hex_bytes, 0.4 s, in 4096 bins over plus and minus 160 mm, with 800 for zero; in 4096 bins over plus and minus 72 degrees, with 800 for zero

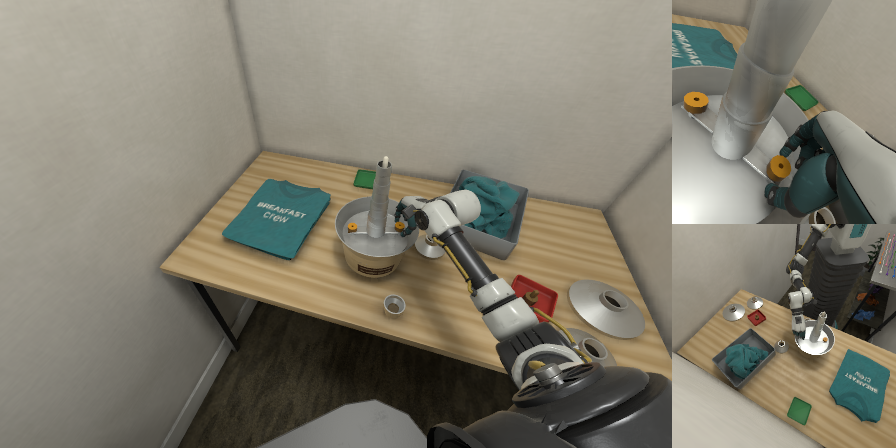R 185 605 578, -21 97 8, -23 -13 96, 21, tips 15 22 124, 15 72 126, 6 43 73, -10 40 64, -22 39 58. Base. Head -23 46. Camera 751, 0 72 70, 100 0 0

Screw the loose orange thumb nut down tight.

7F88007F988A80F451E177FF84280080179E8027F980181080180A80D802803813800800800800800
